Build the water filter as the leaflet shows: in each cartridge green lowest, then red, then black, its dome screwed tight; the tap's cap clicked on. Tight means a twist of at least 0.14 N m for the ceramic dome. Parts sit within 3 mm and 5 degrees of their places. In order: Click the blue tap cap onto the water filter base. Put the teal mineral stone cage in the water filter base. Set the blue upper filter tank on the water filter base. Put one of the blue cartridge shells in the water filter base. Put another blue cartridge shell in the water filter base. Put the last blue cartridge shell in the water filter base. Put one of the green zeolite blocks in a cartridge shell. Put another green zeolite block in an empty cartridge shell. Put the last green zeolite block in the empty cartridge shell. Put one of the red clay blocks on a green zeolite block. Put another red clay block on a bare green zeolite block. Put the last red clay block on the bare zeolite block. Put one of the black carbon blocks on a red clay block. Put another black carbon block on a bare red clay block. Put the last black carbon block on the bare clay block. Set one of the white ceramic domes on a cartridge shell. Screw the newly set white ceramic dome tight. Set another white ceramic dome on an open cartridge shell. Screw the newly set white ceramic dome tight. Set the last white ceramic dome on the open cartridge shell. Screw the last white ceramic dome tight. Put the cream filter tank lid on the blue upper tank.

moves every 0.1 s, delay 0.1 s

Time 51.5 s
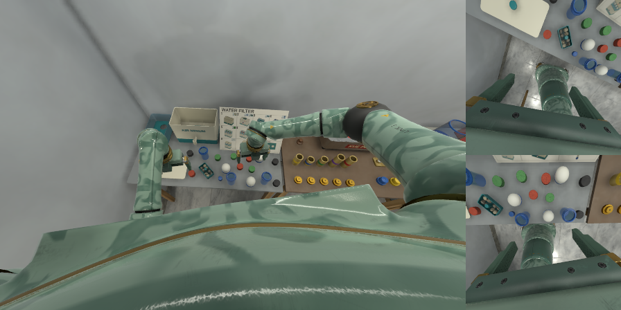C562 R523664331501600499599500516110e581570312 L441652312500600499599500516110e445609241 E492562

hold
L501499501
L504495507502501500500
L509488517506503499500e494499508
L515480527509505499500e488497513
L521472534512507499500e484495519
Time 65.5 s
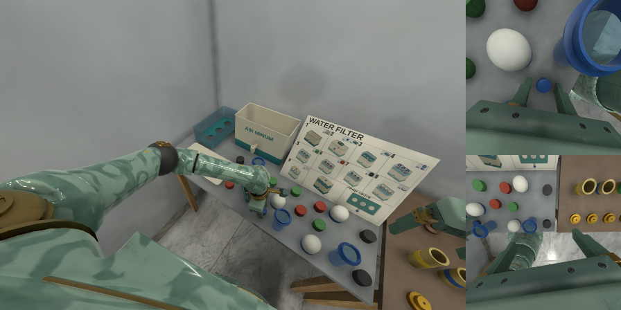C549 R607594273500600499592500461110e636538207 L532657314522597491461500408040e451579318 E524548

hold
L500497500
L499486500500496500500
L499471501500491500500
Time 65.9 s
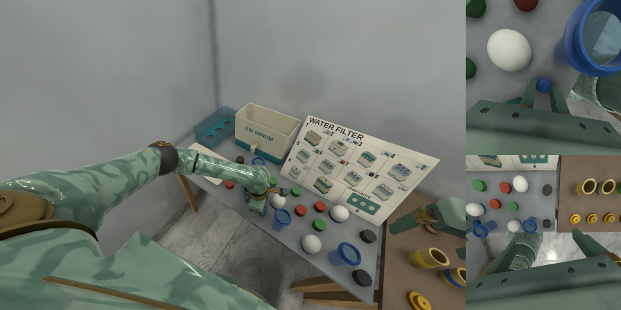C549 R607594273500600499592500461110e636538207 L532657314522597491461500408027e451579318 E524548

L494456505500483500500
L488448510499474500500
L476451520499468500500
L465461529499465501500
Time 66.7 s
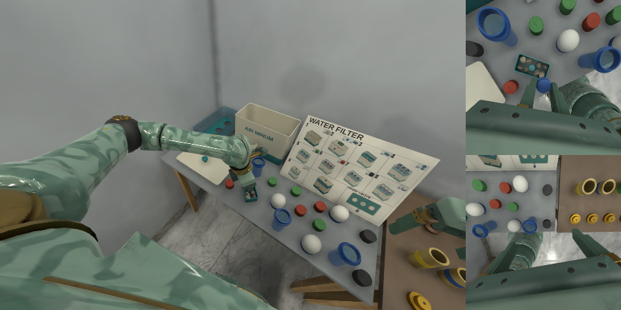C549 R607594273500600499592500461110e637538207 L513629329523597508535500407027e429562324 E524548

L452496540500463501500
L451496540500463500500
L451496538500466500500e472487492
L454496535500471500500e476487492
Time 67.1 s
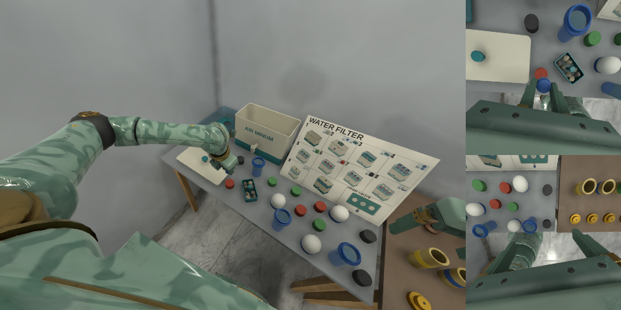C549 R607594273500600499592500461110e636538207 L493627345515597519579500438027e415558321 E524548

L463497529500479500500
L473497521500487500500
R500500499 L485499511
hold
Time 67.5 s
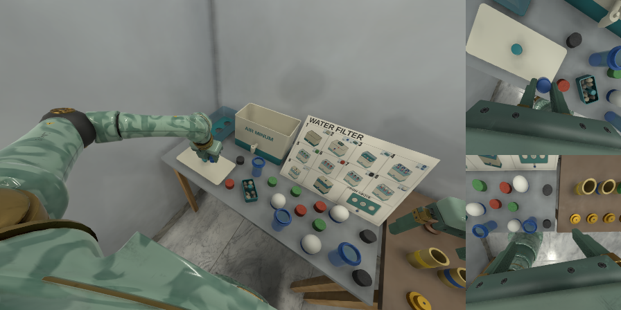C549 R607594273500600499592500461110e637538207 L478626356509597522594499465027e407554318 E524548

hold
hold
L500500499500500500500
hold
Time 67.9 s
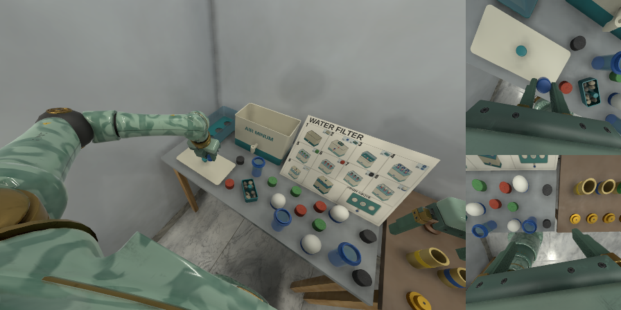C549 R607594272500600499592500461110e636538207 L476626358508597523594500467027e407554318 E524548

B503502495
L500499500 B508504486
B513507476
B518510468
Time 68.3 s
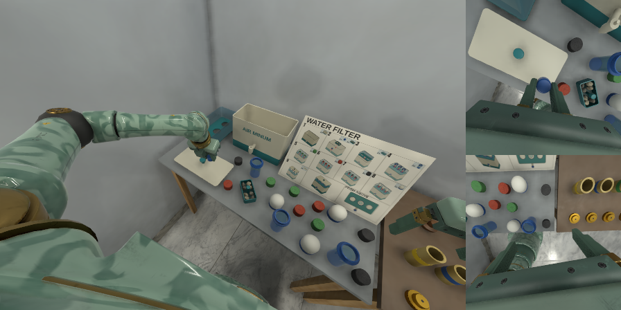C549 R607594273500600499592500461110e637538208 L476625358508597523594499467027e406554316 E524548

B523512460
B526513455
B527514452
B528515451
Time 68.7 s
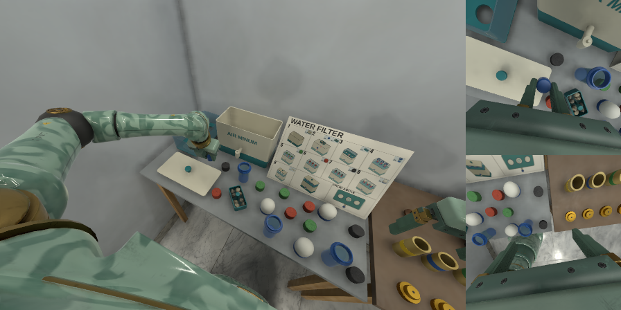C549 R607594272500600499592500461110e637538208 L476625358508597523594500467027e405554314 E524548

B526514454
B524512457
B520510464
B517509471
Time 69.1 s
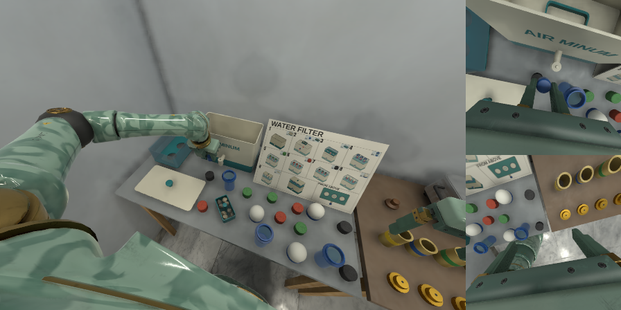C549 R607594272500600499592500461110e637538207 L476626358508597522594499467027e406554315 E524548

B511506481
B505503491
hold
hold
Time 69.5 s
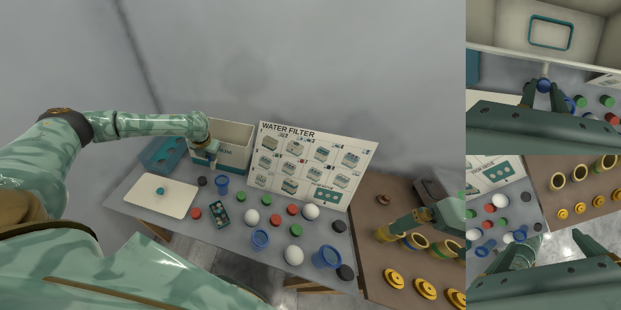C549 R607594272500600499592500461110e637538206 L476626358508597522594500467027e407554317 E524548

hold
hold
hold
hold
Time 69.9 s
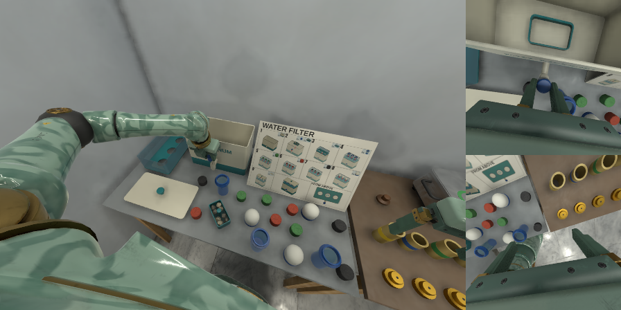C549 R607594272500600499592500461110e636538206 L476626358508597523594500467027e407554317 E524548

L504506499500501500500
L508512499
L507510499501501500500
hold
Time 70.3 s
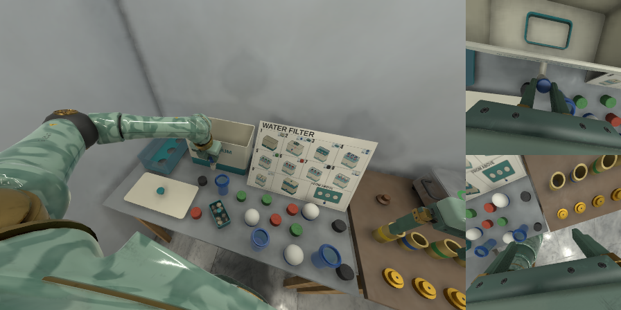C549 R607594272500600499592500461110e637538207 L478629358508597522594500466027e408555318 E524548

hold
hold
L497504502
L495509504
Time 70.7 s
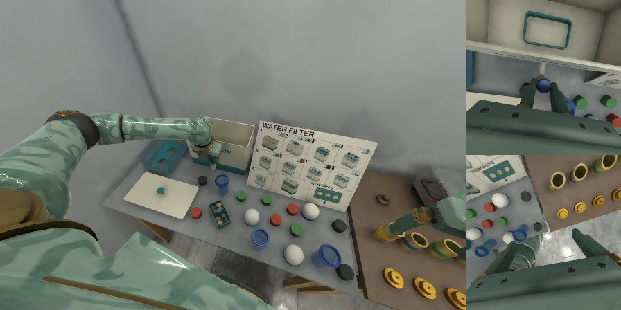C549 R607594272500600499592500461110e637538207 L478629358509597523594500466027e409556318 E524548

L496510503
L499508500
L500507499
L500506500
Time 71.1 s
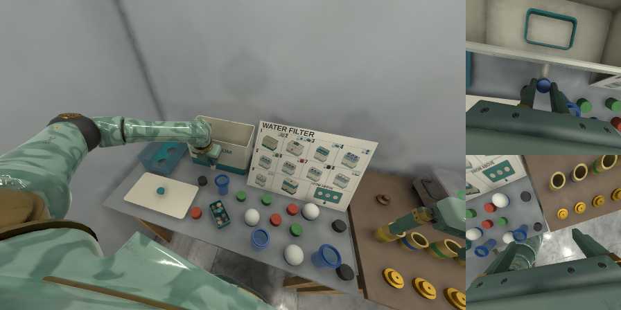C549 R607594272500600499592500461110e637538207 L477633359509597523594500466027e409557318 E524548

L500506500
L499507500
L499509500
L499511500499500501500
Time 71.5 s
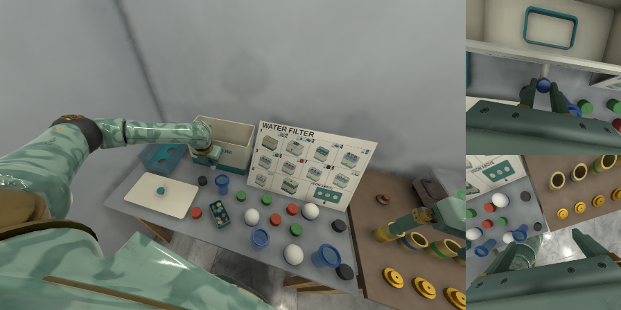C549 R607594273500600499592500461110e637538207 L477635359509597524594500466027e409559318 E524548

hold
L499510500
hold
hold
L499505500
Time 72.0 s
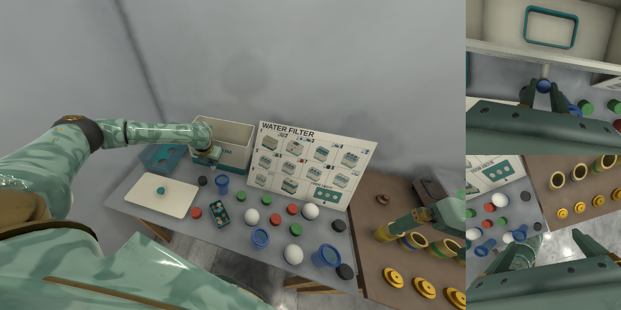C548 R607594273500600499592500461110e637538207 L477635360508597524594500466027e410559318 E524548

L499502500
L499499500
L499497500
hold
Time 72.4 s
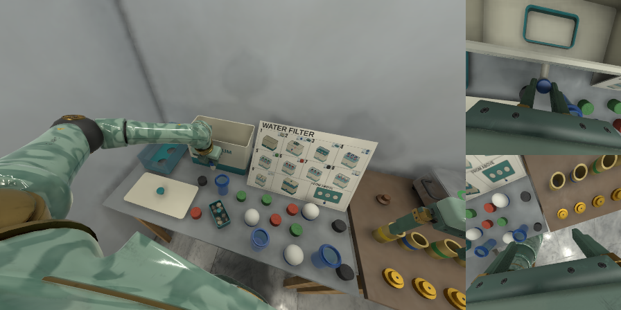C549 R607594272500600499592500461110e636538207 L477635359508597523594500466027e410559318 E524548

hold
hold
L500499499
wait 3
L499499499500500500510
hold
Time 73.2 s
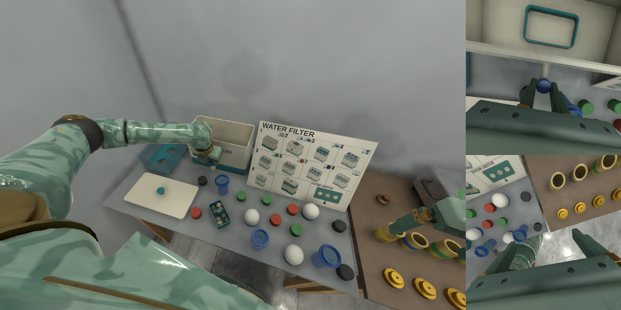C549 R607594272500600499592500461110e636538207 L477635359508597523594500466027e410559318 E524548

hold
L500500500
L500494499500501500500
L500480497499503500500
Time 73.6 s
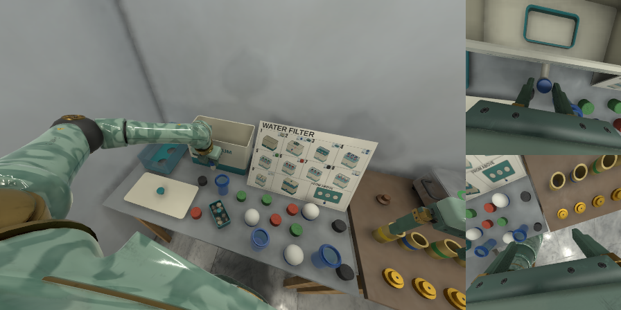C549 R607594272500600499592500461110e636538207 L477635359508597523594500466037e410559318 E524548

L502468489498507501500
L506466471497513503500
L511475452495519505500
L514488440494523506500
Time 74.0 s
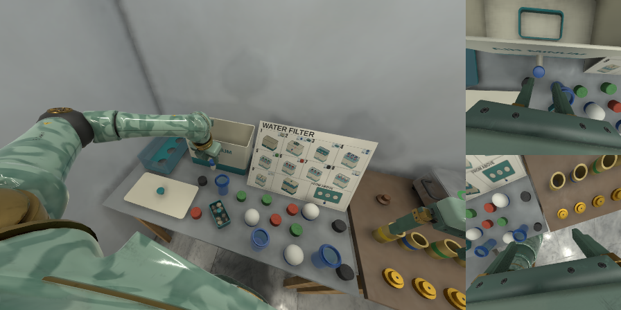C549 R607594272500600499592500461110e637538207 L478623351508598519589501453037e407554318 E524548

L515503435493524506500
L514517436493525506500
L513527441493524506500
L511535449494522505500
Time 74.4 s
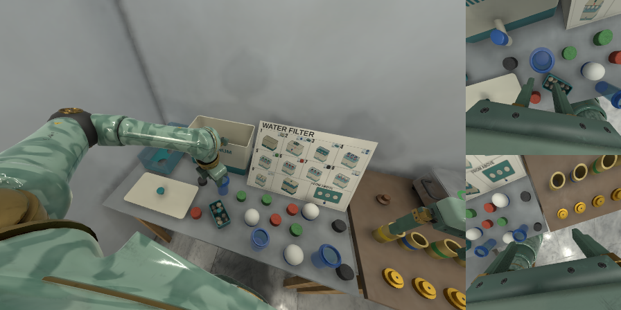C549 R607594272500600499592500461110e636538207 L485626325505600507567502426037e410555319 E524548

L509537459495518504500
L505533472497512503500
L503524484498506502500
L501512493499503500500
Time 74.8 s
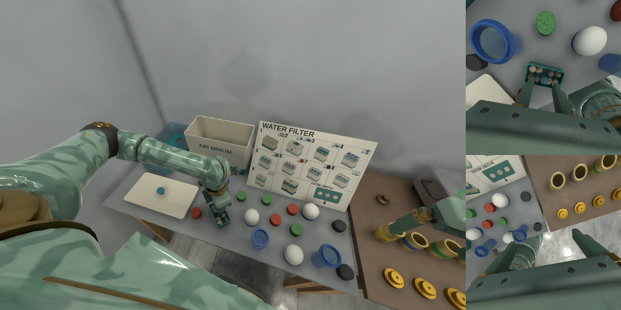C549 R607594272500600499592500461110e636538207 L488640310500600501549501413037e419565320 E524548

hold
L500499499
hold
hold
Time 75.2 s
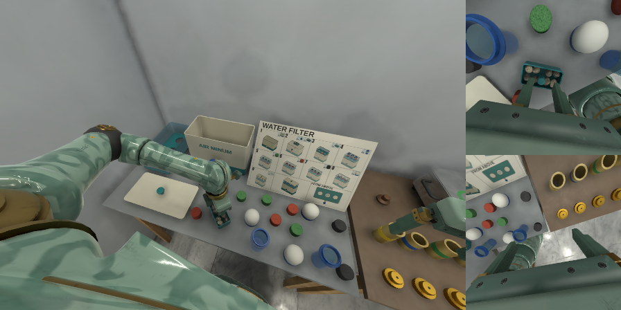C549 R607594272500600499592500461110e637538207 L489641309500600500547500412037e420567319 E524548

L496508501500499500500
L494516501
L495520500
L498517500
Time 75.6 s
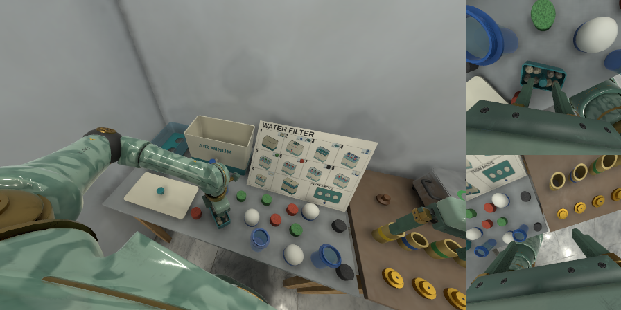C549 R607594272500600499592500461110e637538207 L487646310500600500548500412037e419568319 E524548

L500510500
hold
hold
hold
hold
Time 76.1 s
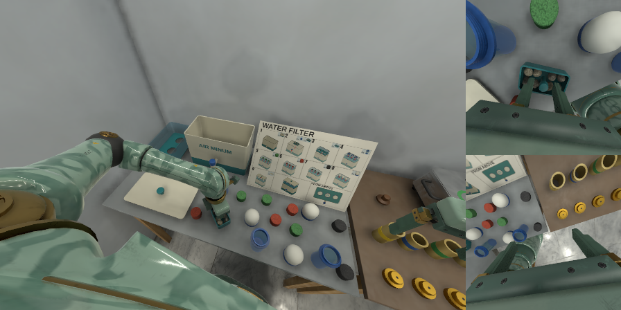C549 R607594272500600499592500461110e637538207 L487649310500600500548500412037e419571317 E524548

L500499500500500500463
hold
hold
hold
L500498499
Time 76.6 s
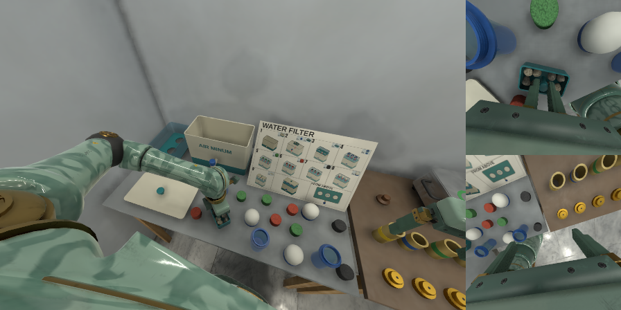C549 R607594272500600499592500461110e636538207 L487649310500600500548500412017e419570317 E524548

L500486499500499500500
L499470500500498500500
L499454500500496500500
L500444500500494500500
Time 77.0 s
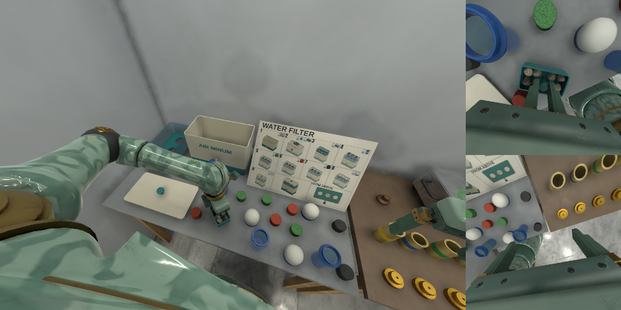C549 R607594272500600499592500461110e636538207 L487641310500600500550500413018e418568318 E524548

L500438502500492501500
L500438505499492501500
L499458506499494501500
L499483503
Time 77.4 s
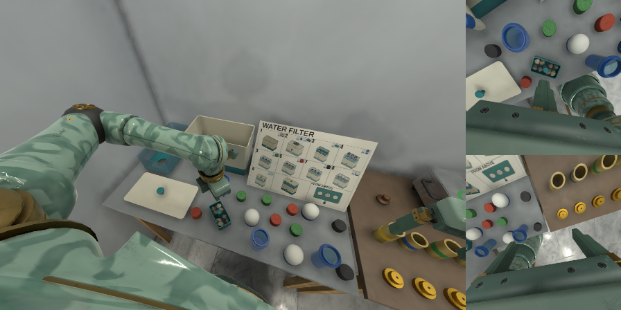C549 R607594272500600499592500461110e636538207 L487617311501600500559500419000e416554322 E524548

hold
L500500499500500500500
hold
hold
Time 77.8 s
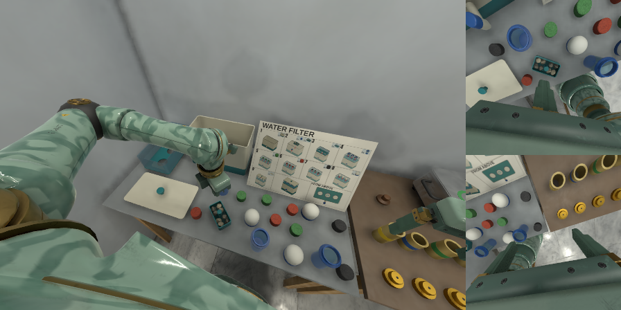C549 R607594272500600499592500461110e636538207 L487615312500600500560500420000e416551323 E524548

L500501499500500500534
L500510498
L500521497500501500500
L500531496500504500500
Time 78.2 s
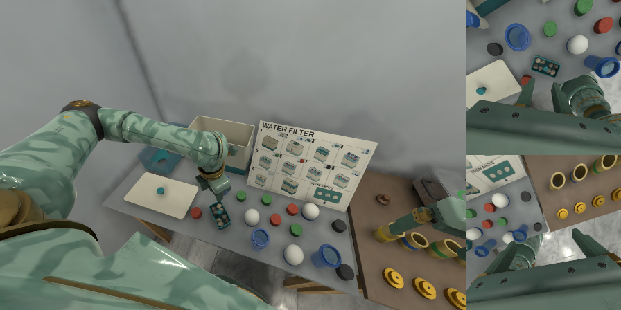C549 R607594272500600499592500461110e636538207 L487618311500600500560500420034e416552323 E524548

L501538495500506500500
L501539495500507500500
L500538495501506499500
L500531496501504499500
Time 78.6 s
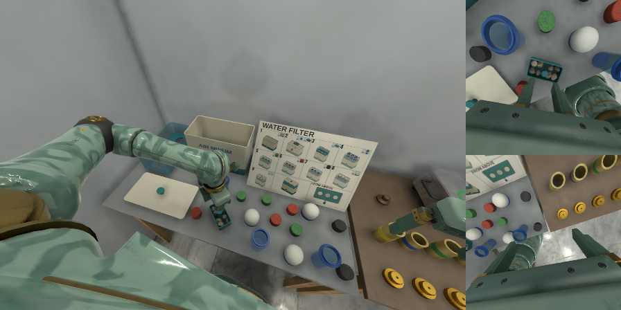C549 R607594272500600499592500461110e636538207 L487633309500600499553500415034e418561321 E524548

L500522498500502500500
L500511499500501500500
hold
hold
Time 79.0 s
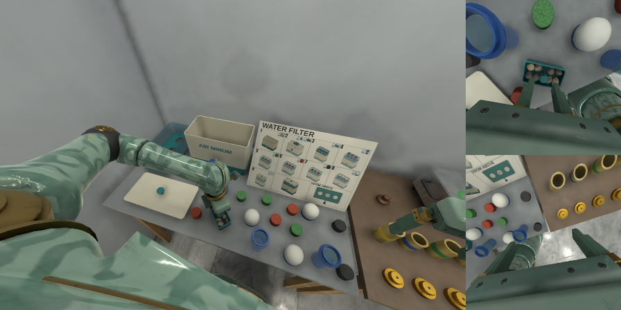C549 R607594272500600499592500461110e636538207 L487642308500600500550500413034e418567319 E524548

L500499500
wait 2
L501508500
L501517501
L501520500
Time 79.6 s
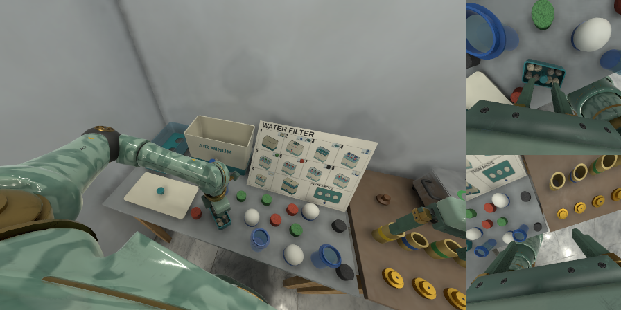C549 R607594272500600499592500461110e636538207 L488643308500600500550500413034e419568319 E524548

L500516500
L500509500
hold
hold
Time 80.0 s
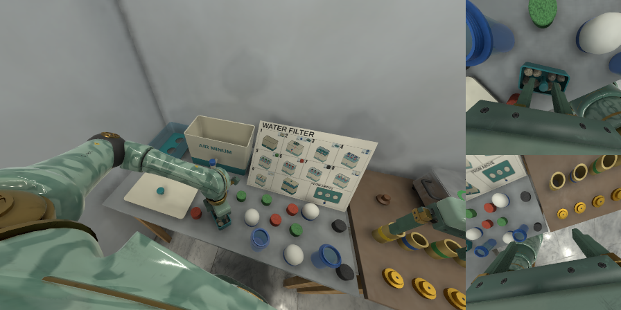C549 R607594272500600499592500461110e636538207 L488649309500600500550500413034e420571317 E524548

hold
hold
L499500499500500500466
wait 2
L500499500
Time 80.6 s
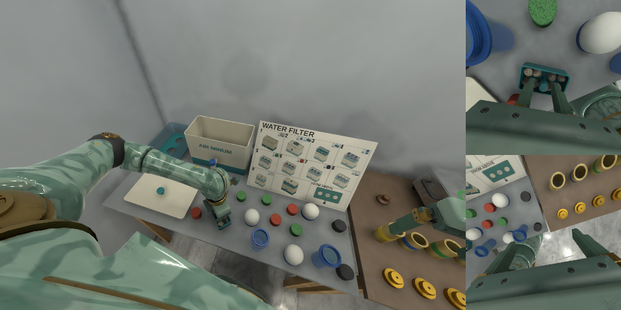C549 R607594272500600499592500461110e636538207 L488650309500600500550500413034e420571317 E524548

hold
hold
L500497500
L500485500
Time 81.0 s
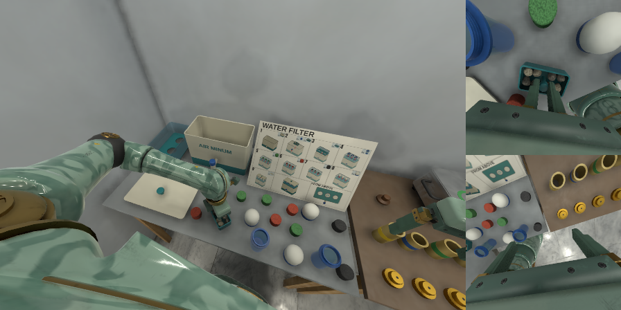C549 R607594272500600499592500461110e636538207 L488649309500600500550500413017e420571317 E524548

L500470500500498500500
L500454499500496500500
L500443500500494500500
L500436502500493500500
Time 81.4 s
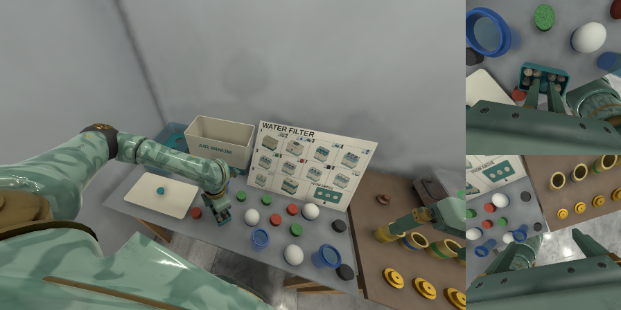C549 R607594272500600499592500461110e636538207 L488635309500600500553500415017e418566319 E524548

L499436506500492500500
L499437515500491500500
L499441525499490501500
L499449537499490501500
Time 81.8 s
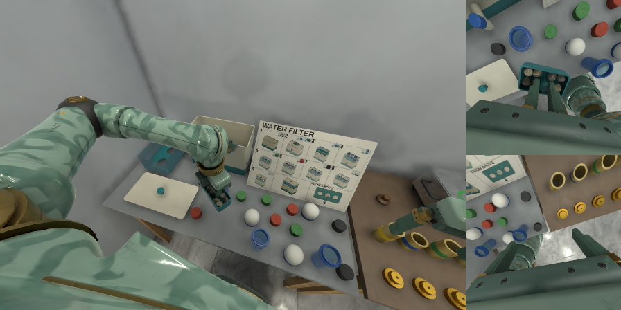C549 R607594272500600499592500461110e636538207 L487609313501600500563500422017e416550323 E524548

L499457547500490500500
L499467556500490500500
L499475560501489500500
L500480562501489500500
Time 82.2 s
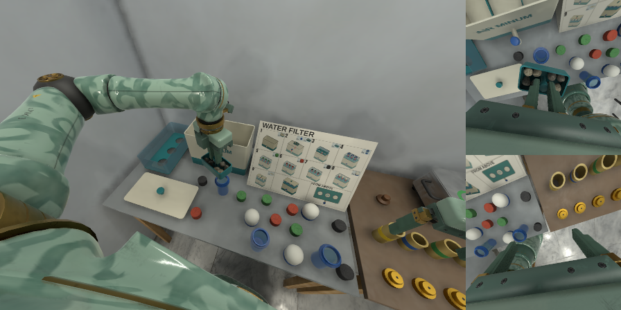C549 R607594272500600499592500461110e637538207 L487593333500600499574499432017e415539324 E524548

L500482563501489500500
L499484564501490500500
L499486564501490500500
L499495564501490500500
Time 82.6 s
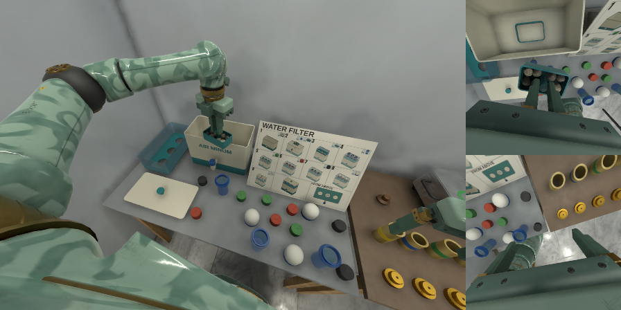C549 R607594272500600499592500461110e637538207 L486586360500600499583499444017e420535326 E524548

L499507561501490500500
L499528551502490500500
L499546539502490500500
L499558523502491500500
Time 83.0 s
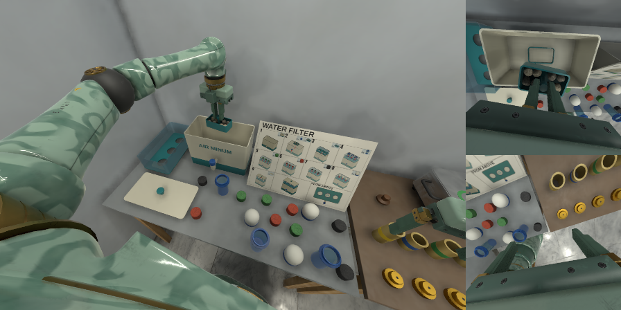C549 R607594272500600499592500461110e636538207 L485593383500600499590499457017e434537330 E524548

L500562510501491500500
L500563503501492500500
L500559500501493500500
L500547499501495500500
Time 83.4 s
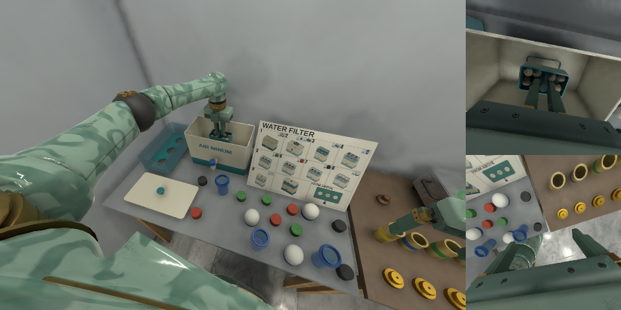C549 R607594272500600499592500461110e636538207 L485617387500600500595499468017e442550330 E524548

L500535499
L500518499
L500507499
L500500499500499501500
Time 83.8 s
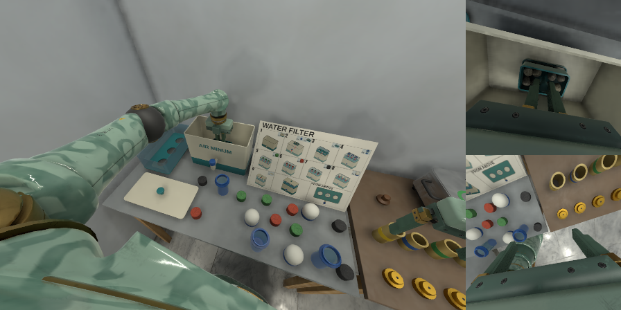C549 R607594272500600499592500461110e636538207 L485630387500600500596500471017e446557328 E524548

hold
L500499500500500500500
hold
hold
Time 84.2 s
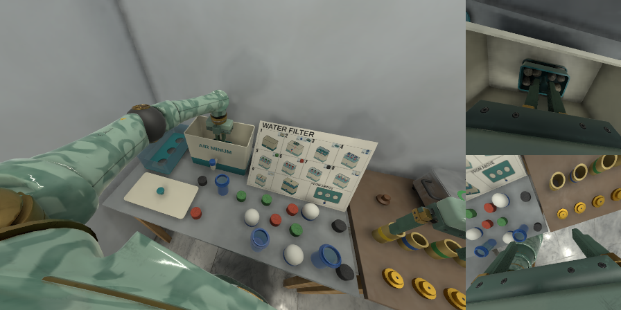C549 R607594272500600499592500461110e636538207 L485630387500600500596500472017e446558328 E524548

L500503498502500499500
L501508497503499499500
L500511498
L500511499
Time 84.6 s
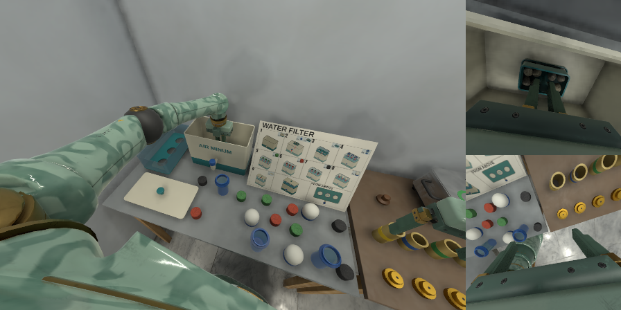C549 R607594272500600499592500461110e637538207 L485632387501600503596500473017e444558328 E524548

L500510499
L500508500
hold
hold
